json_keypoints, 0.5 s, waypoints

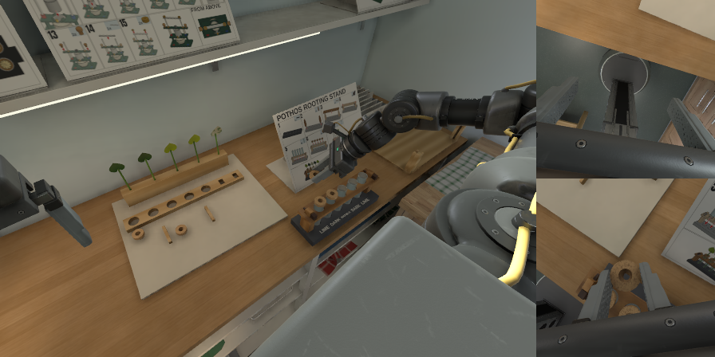R 429 -509 1077, 44 37 -82, 64 -77 0, 34. L 379 75 1349, 0 0 -100, 0 -100 0, 110. Base. Head -40 46. Camera 111 -52 1615, 53 -45 -72, -64 -77 0
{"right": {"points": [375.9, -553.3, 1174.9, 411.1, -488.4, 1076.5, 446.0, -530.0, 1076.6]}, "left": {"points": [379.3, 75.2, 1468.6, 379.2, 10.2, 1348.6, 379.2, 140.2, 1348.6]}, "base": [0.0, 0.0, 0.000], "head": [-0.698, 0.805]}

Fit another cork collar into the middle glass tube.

{"right": {"points": [321.0, -631.4, 1146.0, 357.9, -569.7, 1047.2, 387.5, -604.7, 1047.1]}, "left": {"points": [379.6, 75.3, 1468.5, 379.5, 10.3, 1348.5, 379.5, 140.3, 1348.6]}}
